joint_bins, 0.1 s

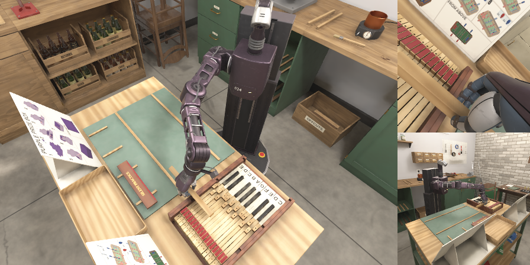R joints 98 3 -111 41 89 -72 66, 660 -38 105, -21 10 -97, 87 -43 -23, 15, tips 13 26 104, 20 53 105, 6 53 105, -8 34 49, -17 32 45. Torso joints 561. Base. Camera 1014 153 967, -57 -25 -78, -41 91 0

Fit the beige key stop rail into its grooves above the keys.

128 128 128 128 128 127 128 2 128 128 128 128 128 128 128 128 128 128 128 128 128 128 128 128 137 146 128
